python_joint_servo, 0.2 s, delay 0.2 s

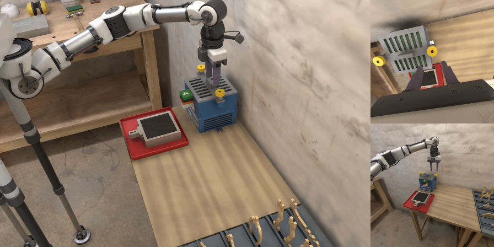R joints -33 101 80 72 -99 -103 -54, 840 -37 238, -1 0 -100, 23 -97 0, 46. Torso joints 681. Base. Camera 653 -978 865, 7 76 -65, 99 -14 -6
arm.servo_j([-0.581, 1.771, 1.404, 1.253, -1.722, -1.796, -0.938])
arm.gripper.move(0.046)
torso.move(0.681)
base.move(0.000, 0.000, 0.000)

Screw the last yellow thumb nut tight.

arm.servo_j([-0.779, 1.835, 1.326, 1.618, -1.855, -1.796, -1.246])
arm.gripper.move(0.070)
